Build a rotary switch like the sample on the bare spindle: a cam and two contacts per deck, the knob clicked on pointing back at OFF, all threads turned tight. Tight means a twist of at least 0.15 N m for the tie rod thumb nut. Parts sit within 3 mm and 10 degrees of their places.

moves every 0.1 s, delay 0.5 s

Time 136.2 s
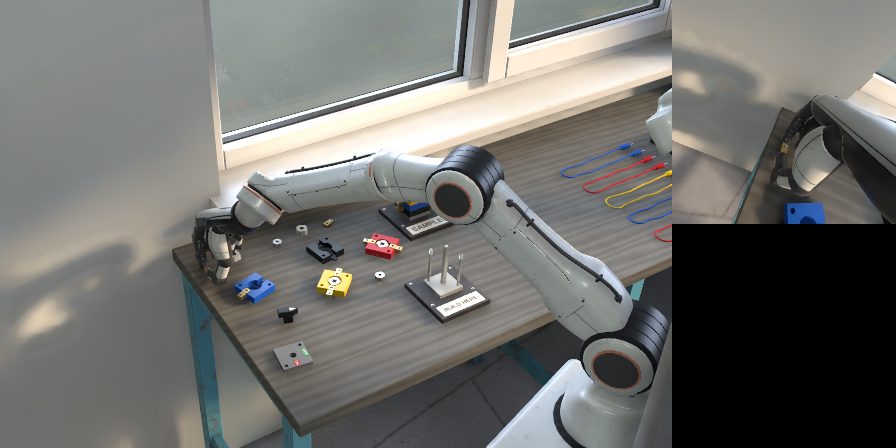C535 R429777597478597489453499588009t525543655i526585657m509562596r486557586l470557578e547679528

R514482495501515497500
R519478493502522495500
R524480492502528493500
R525484492502530492500
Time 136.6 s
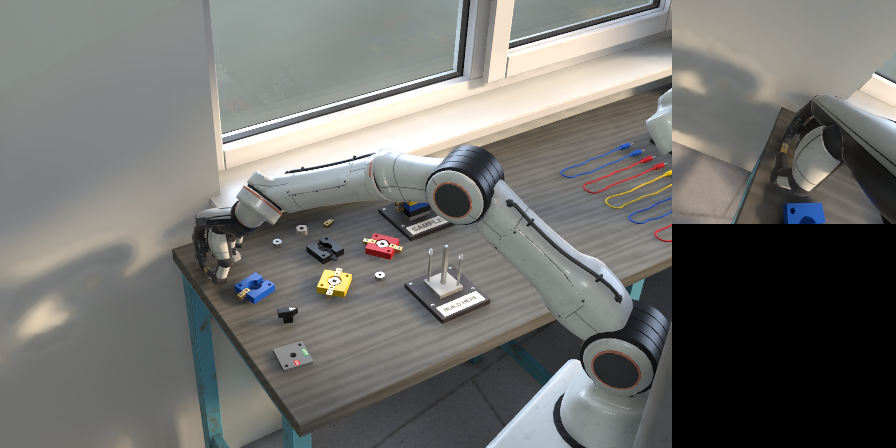C535 R429777597478597490453499588010t525543655i526585657m509562591r486559581l469559574e547679528

R526490492501531491500
R526494492499531491500
R526498493498531491500
R525501493498530491500
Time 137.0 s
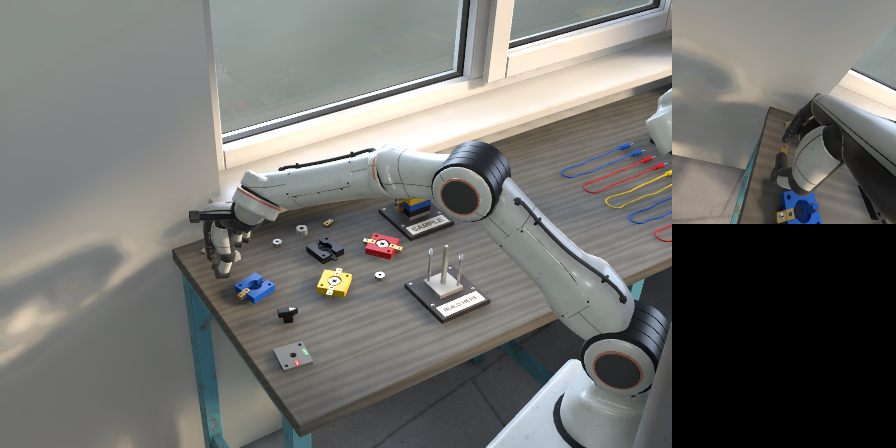C535 R435770595480598495472499596010t525543655i526585657m509564589r486560580l469559572e548674523

R525506493497529492500
R523509494497526493500
R519511496497521494500
R514511497497516495500
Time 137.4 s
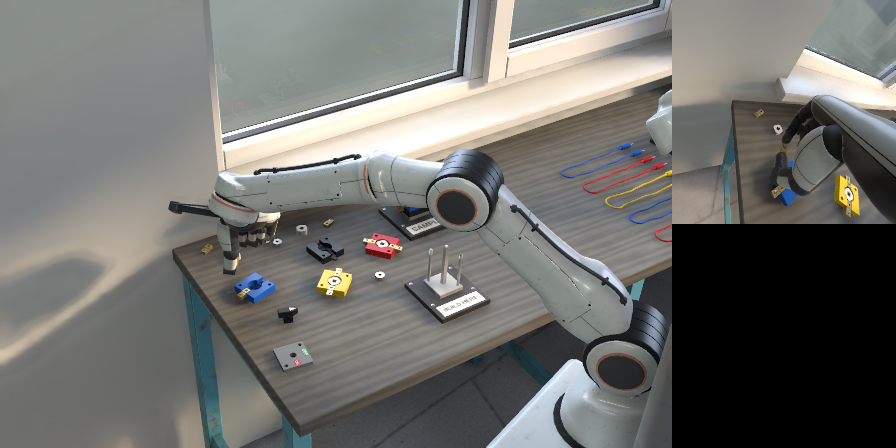C535 R446766592489599503518499598010t525543655i526585657m509564589r486560580l469559572e544676519

R509509498497509497500
R505506499498503498500
R503503500
hold
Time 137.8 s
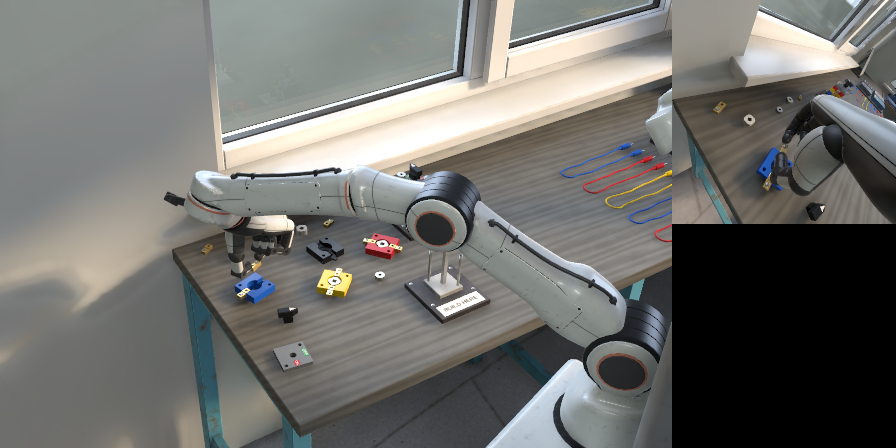C535 R456767589499600502556499583010t525543655i526585657m509564589r486560580l469559572e537687520

hold
hold
hold
hold
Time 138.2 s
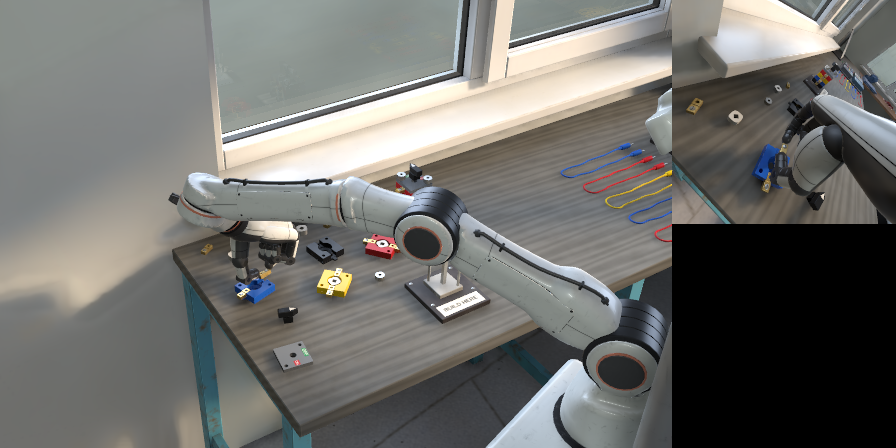C535 R460771588503600498568499573010t525543655i526585657m509564589r486560580l469559572e534695523

hold
R502500501
R502502501500498501500
R502503501
R502502501500499501500
R501501501
R500499501
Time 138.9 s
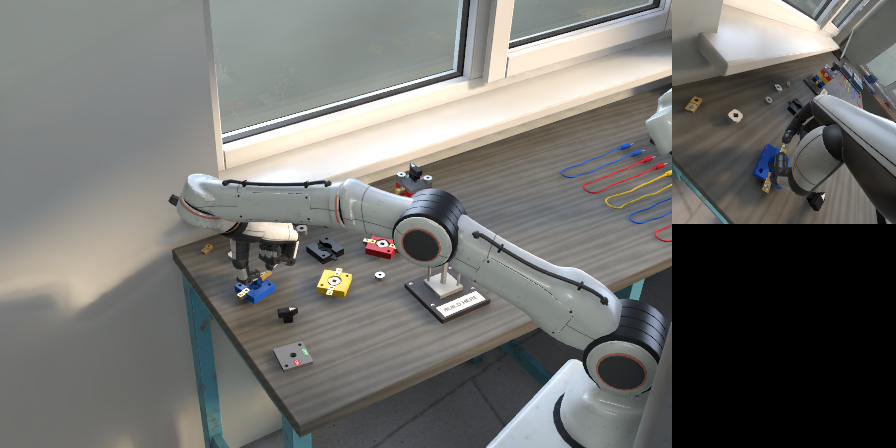C535 R460772588504600498568499573010t525543655i526585657m509564589r486560580l469559572e534695523

R500499501501500502500
R501499500503500504500
R502499499505499506500
R502499499507499507500
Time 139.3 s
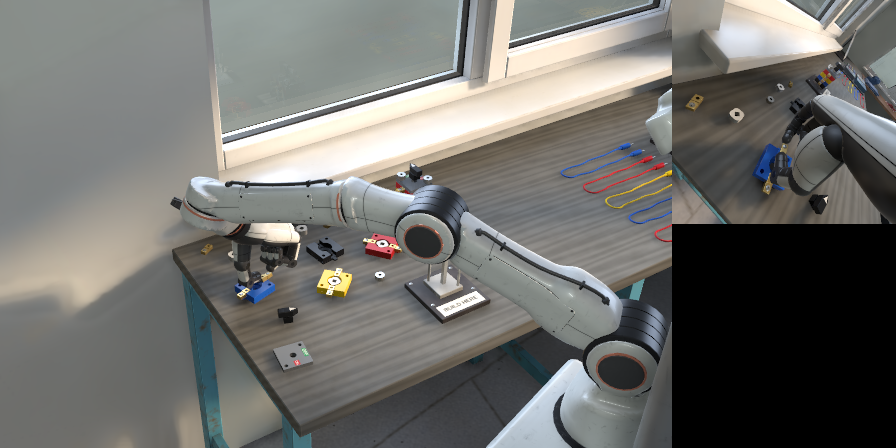C535 R460774589503600498567499575010t525543655i526585657m509564589r486560580l469559572e534694523

R502499499508499508500
R502499499508499509500
R503499499507499509500
R503500499506499508500
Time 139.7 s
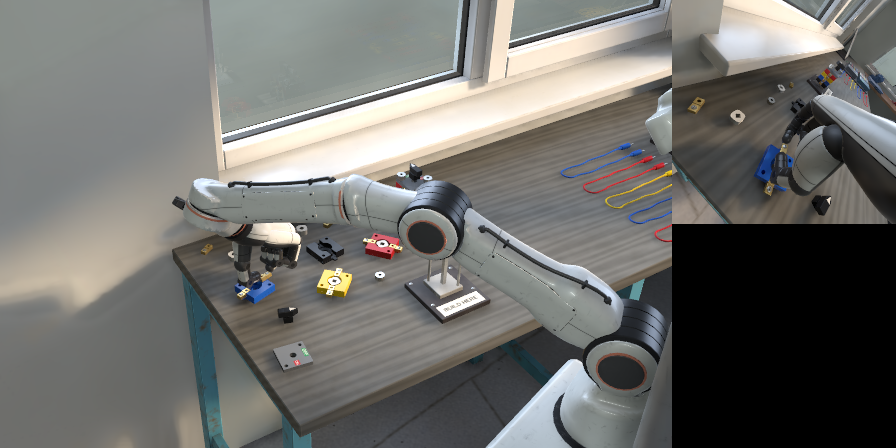C535 R460774589499600501567500575010t525543655i526585657m509564589r486560580l469559572e535691522

R502502499505499506500
R502502499503500504500
R502501499501501502500
R501500500
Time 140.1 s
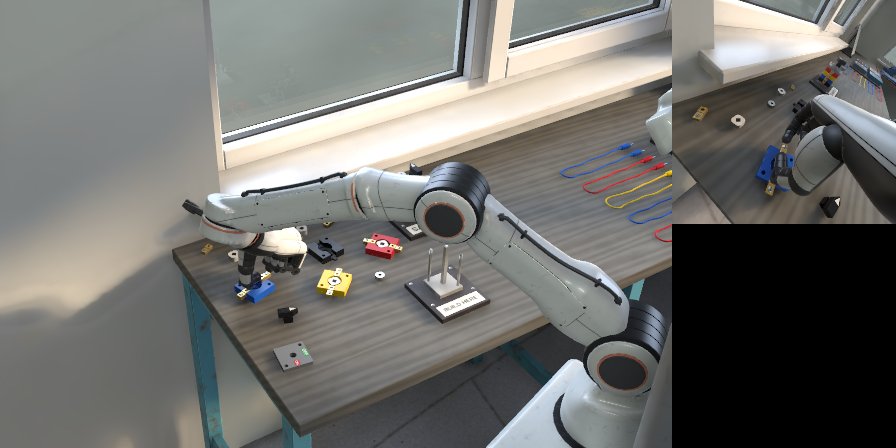C535 R460774589487598512565499576010t525543655i526585657m509564589r486560580l469559572e541680518

hold
hold
Rt500508497i501492496
Rt500503499i500497499
